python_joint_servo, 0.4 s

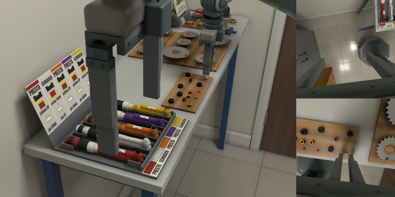R joints 108 64 -123 130 -94 73 -116, 448 -338 899, 0 0 -100, 1 -100 0, 18. L joints 15 121 8 111 128 -99 23, 360 499 1252, 0 0 -100, 0 -100 0, 128. Torso joints 695. Base. Camera 179 886 1542, 32 -79 -53, -92 -38 1
right.servo_j([1.891, 1.115, -2.141, 2.266, -1.644, 1.269, -2.027])
right.gripper.move(0.018)
left.servo_j([0.256, 2.117, 0.147, 1.946, 2.230, -1.732, 0.399])
left.gripper.move(0.128)
torso.move(0.695)
base.move(0.000, 0.000, 0.000)

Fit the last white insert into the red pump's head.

right.servo_j([1.855, 1.109, -2.149, 2.260, -1.682, 1.245, -2.015])
